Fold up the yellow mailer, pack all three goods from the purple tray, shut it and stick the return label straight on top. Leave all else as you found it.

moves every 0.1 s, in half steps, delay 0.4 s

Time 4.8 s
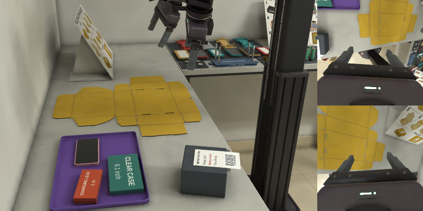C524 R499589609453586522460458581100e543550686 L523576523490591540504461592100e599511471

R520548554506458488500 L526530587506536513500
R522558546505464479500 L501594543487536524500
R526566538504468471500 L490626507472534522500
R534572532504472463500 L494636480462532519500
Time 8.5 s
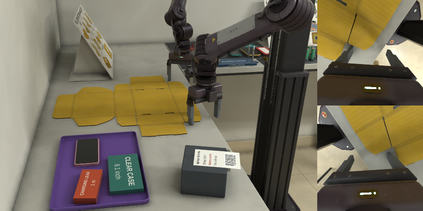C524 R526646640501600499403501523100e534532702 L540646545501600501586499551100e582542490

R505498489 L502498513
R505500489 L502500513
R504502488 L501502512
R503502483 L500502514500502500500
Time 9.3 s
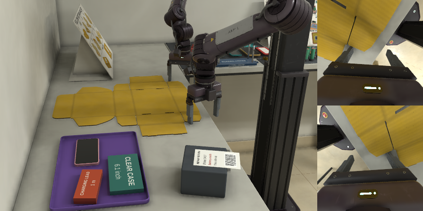C524 R526646638501600500403501524101e534533701 L539646547501600500586499551101e581543491

R504464475499494498500 L500462524502506499500
R510460469504494499500 L500458532496506498500
R510464469508492501500 L500466532492506499500
R504488492497492500500 L501490509502508499500
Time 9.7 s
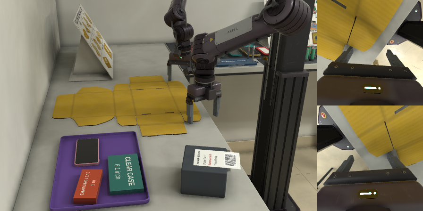C524 R526645638501600502403500526101e532533700 L539645547502600498585500552101e581544492

R500518517485492496500 L506518484516508499500
R499538523484494494500 L506536477518506502500
R500540517488496496500 L505540482512504504500
R500526510493498500500 L503526491
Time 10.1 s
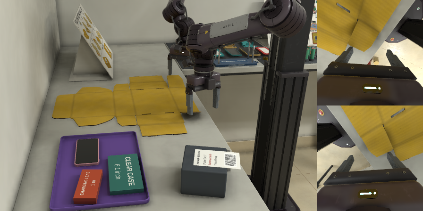C524 R526638636499600510404497526101e531534698 L539638549502599490585503553101e579546494

L502508496503502500500
L502500499
hold
hold
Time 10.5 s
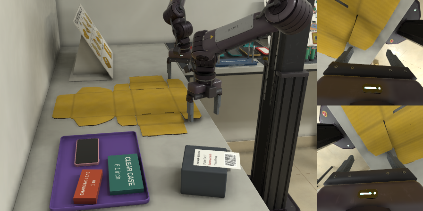C524 R526645640502600500403502524100e534532702 L540645545502600500586498551100e582542490

hold
R504498499
R506498501
hold
hold
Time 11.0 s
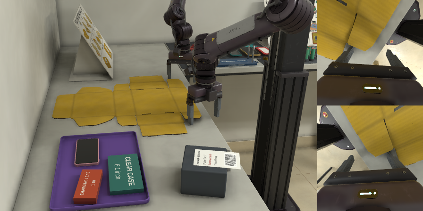C524 R526646640502600499403502523100e534532703 L540646545502600501587498550100e582542490

R502500499
hold
R500500500 L501500502
R496500505 L502500506500498500500
R494498499499498498500 L499498513503498500500
R500498486494498499500 L499496520506500501500
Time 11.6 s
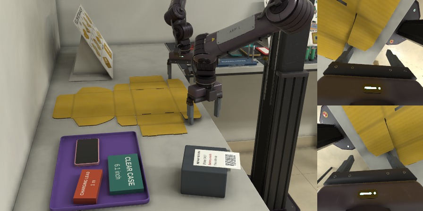C524 R526646640502600499403502523100e534532703 L540646545502600501587498550100e582542490

R505488479486500498500 L499488523513500501500
R506472481476500497500 L498472521524500503500
R506460474468498496500 L499460527533502506500
R507456468462498495500 L499456530536502506500
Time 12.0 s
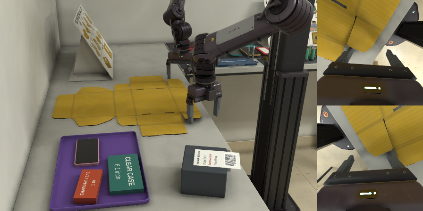C524 R525646639502600498403503523100e534532702 L539646548501600503586497551101e582543490

R509458464461498493500 L498458536538504505500e511468473
R508464463464498494500 L498464536536504506500
R504470468471498496500 L497470531531502505500
R507478471476498497500 L497478531524502503500
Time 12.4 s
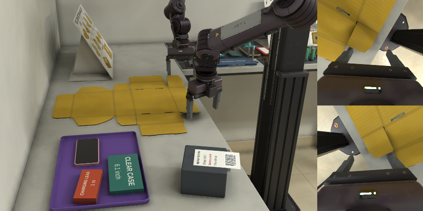C524 R526638636505597477403510523101e538525710 L539638551498597523586490551101e586536484

R509486467483498497500 L497486534516500501500
R508492463492500499500 L496492539510500500500
R508496455e485516481 L496498544
R508502455e480520475 L495504545500500500500
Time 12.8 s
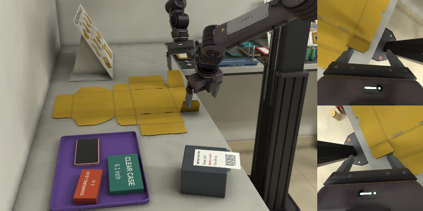C524 R527632628509589456403519518100e541522714 L538632558495589544587482546100e588532481

R507510458503500500500 L495510542496500501500
R509516460506500501500 L497516541
R508520463 L497520538496500501500
R507526468504500502500 L497524531494500499500
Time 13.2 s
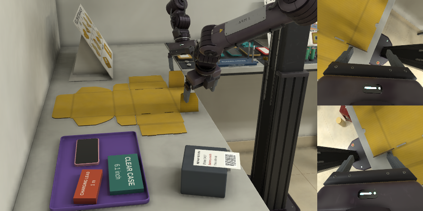C524 R528631619509588453404520518100e538525710 L536631568495588548587480546100e586537485

R507526475506498501500 L497526524
R506522484 L500524517496500501500
R503516491503500500500 L500516510496500501500
R502510496 L501508504
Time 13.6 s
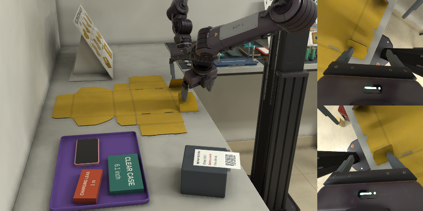C524 R529636611509589456403518519100e536532704 L535636576495589545587482546100e584544491

R501498502503500500500 L502498499499502498500
R501486509503500500500 L504486492497500500500
R499474520506500501500 L505474482493500500500
R496462532514500502500 L509462467486500498500
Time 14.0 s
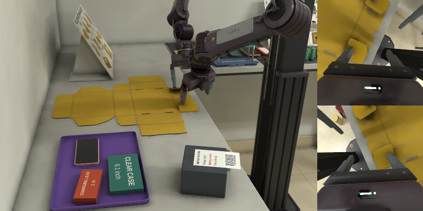C524 R530640608509590458403518519100e535535700 L535640578495590543587483547100e582546495

R493460546519500503500 L508460453482500495500
R492468559524500503500 L509468440478500496500
R487482565522498504500 L508482434476502497500
R481498564518496505500 L501498431480504499500
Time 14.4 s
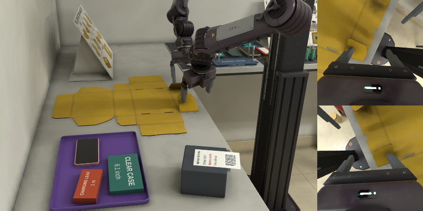C524 R529634613508593463403516520100e535532703 L535634574496593537587485548100e582544492

R460510565518498505500e489482505 L480510429481502501500
R430516564519498506500e477488492 L451516419480502499500
R399520548521500505500e465500474 L417520426482500498500
R377520520517502503500e451514447 L388520444484498499500
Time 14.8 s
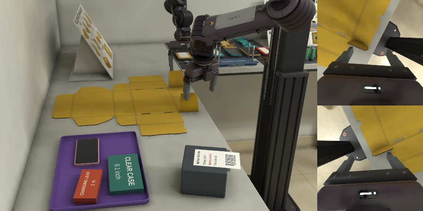C524 R526630626505598479403509520100e535526707 L536630560498598522587491549100e582539487

R367522498512504499500e441518429 L375520460488496496500
R367524490510502498500 L371522468491498494500
R381524490508500497500 L384524476494500495500
R402528488506500498500 L403528483495500496500
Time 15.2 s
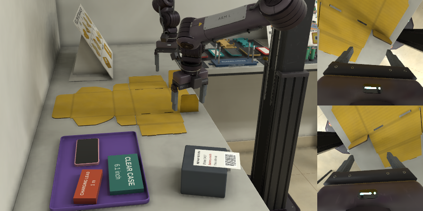C524 R505634636501600492402503521100e527526702 L519634545499600508587497549100e572540490

R434528490504500499500 L436528489496500498500
R472524495 L473524497
R496516501 L497518500
R504506499
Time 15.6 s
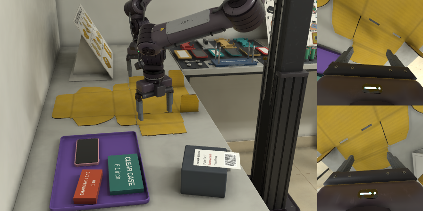C524 R478641634504600498403505523100e516530683 L492641539504600503586495550100e552543504

R503500500 L503500500
hold
hold
hold
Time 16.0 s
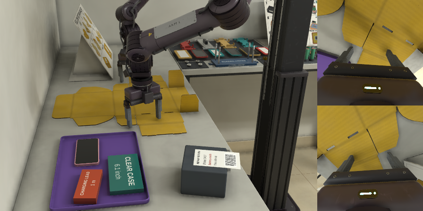C524 R474645633505600499403505522100e514532677 L489645538504600502586495550100e549543508

R500502500 L501502502
R497504500 L501504504500498500500
R500502493 L499502508
R502500489 L498500511
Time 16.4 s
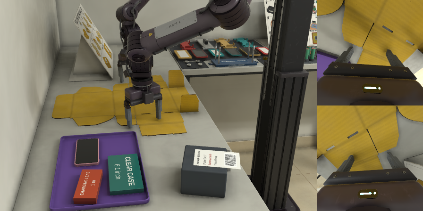C524 R474645633504600499403505523100e514532677 L488645538504600502586496551100e548543508

R504502488 L501502512
R505504487 L501502512
R505504482 L500502517
R506504477 L499502523
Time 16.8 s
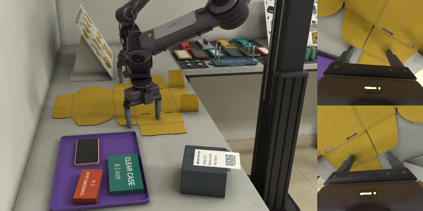C524 R473646632504600499403504523100e514532675 L488646540504600503586495551100e547543510

R506498477 L499496523
R507490478 L498490521
R506476477496494498500 L499476523504506499500
R508464473499494498500 L498462526500506500500
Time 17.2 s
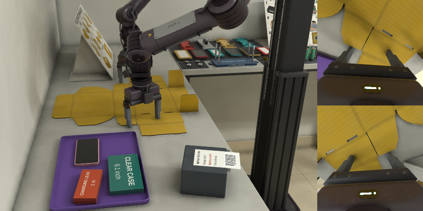C524 R473646631503600501403503525101e514533673 L488646540503600500585497553101e547544511

R509458467504492499500 L500456532494508499500
R509464467508492501500 L500462534492508499500
R505490489497492500500 L502490510502508499500
R501518516485492496500 L506520484516508501500
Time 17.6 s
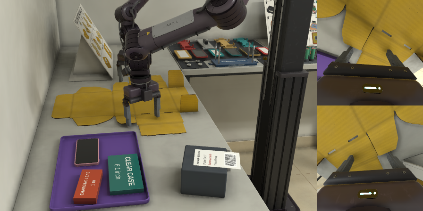C524 R473642631504600504403502526101e513531674 L487642541505600498584498554101e547543510

R500538522484494494500 L507538478518506502500
R500540517488496496500 L506540484513504501500
R503526508 L505526489
hold
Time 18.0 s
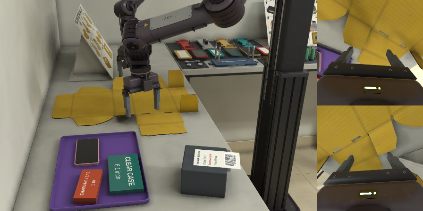C524 R473640630503600505403502524100e513531675 L487640541504600496585498553100e547543510

R503498500498500501500 L503498500501500502500
hold
hold
R506498488497500500500 L501498512504500499500
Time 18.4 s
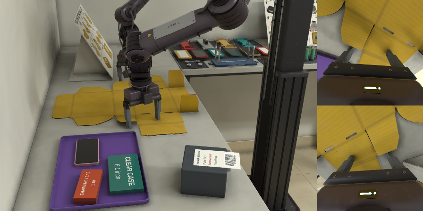C524 R473646632505600499403505522100e514532675 L488645539504600502586496551100e548543510

R507494478492502499500 L500494522510500500500
R508480477481500497500 L499480523518500502500
R507464475471498496500e503484537 L500464524528502505500
R508456470465498495500 L499456530535502508500
